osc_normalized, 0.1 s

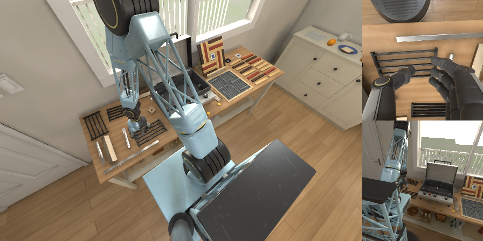R 506 127 113, 3 6 -100, 16 99 6, 35, tips 0 -30 175, 30 28 178, 0 29 178, -30 28 178. Base. Camera -5 162 954, 42 -32 -85, -60 -80 0

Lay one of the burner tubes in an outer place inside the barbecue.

[0.072, 0.122, -0.035, 0.000, 0.000, 0.000, 0.53, 0.000, 0.000, 0.000, 0.000, 0.000, 0.000, 0.000, 0.000, 0.000, 0.000, 0.000, 0.000, 0.000, 0.000, 0.000]
